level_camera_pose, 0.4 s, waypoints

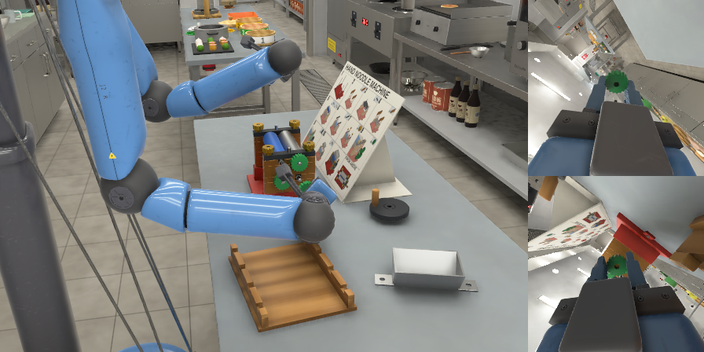R 81 518 1012, 6 26 96, -68 71 -15, 36. L 5 334 1370, -14 34 93, -70 63 -34, 36. Base. Camera 600, -2 42 91, 100 4 0
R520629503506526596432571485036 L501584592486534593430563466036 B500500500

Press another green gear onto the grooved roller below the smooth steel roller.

R519630504505521598430571488000 L501584592486534593430563466000
